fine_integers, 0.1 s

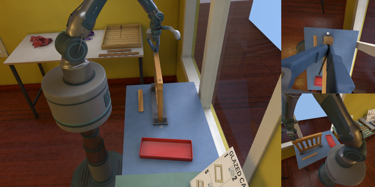R 470 370 365, 0 14 -99, 97 -23 -3, 4. Camera 382 -1001 1119, -2 77 -64, 100 -2 -6
47022,36952,36508,-23736,-18812,-1353,404

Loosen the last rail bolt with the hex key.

47064,37052,36577,-23352,-20055,-722,0
